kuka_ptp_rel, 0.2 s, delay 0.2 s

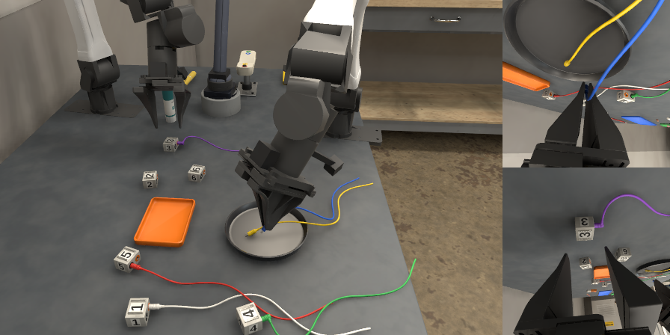R joints 67 -7 126 43 113 49, 204 -57 60, 47 11 -87, -24 97 -1, 47. L joints 8 14 107 31 69 -33, 454 206 50, 37 -42 -83, 72 69 -2, 5. Camera 897 274 464, -80 -17 -57, -21 98 -1

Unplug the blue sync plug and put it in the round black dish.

R: PTP_REL {A1 -0.08, A2 1.19, A3 0.03, A4 -0.48, A5 0.87, A6 1.49}
L: PTP_REL {A1 0.00, A2 0.29, A3 0.79, A4 -1.40, A5 0.00, A6 0.00}
L: GRIP(0.0)
